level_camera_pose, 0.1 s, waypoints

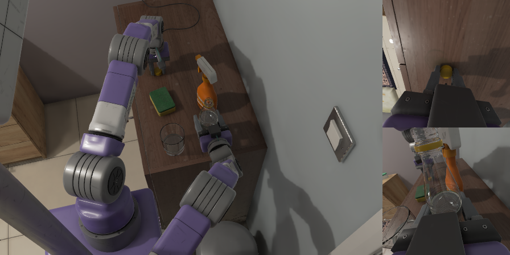R 25 1112 686, -24 23 94, 97 0 25, 61. L -152 1182 941, 0 100 0, 99 0 14, 31. Camera 1204, -2 86 50, 100 2 0
R506778422476523594597500525061 L462796485500600500599500514031

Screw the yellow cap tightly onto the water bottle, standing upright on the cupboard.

R506778421476523594597500525057 L462792485500600500599500513024
